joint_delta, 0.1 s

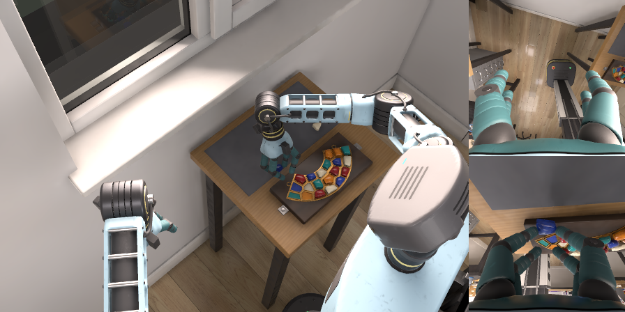R joints 39 45 -53 88 -105 101 -40, 400 -245 65, -38 12 -92, -28 -96 0, 24, tips 18 -20 131, 19 20 131, -19 17 130, -19 -17 130. L joints 124 50 -105 101 -67 97 -41, 457 220 390, 0 0 -100, 0 -100 0, 112, tips 19 66 131, 19 -66 131, -19 -66 131, -19 66 131. Torso joints 794. Base. Camera 131 406 1366, 27 -41 -87, -81 -58 2

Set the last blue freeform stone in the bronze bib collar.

R404577562603551413727485t500504499i500494499m500501500r500500500 B500500500
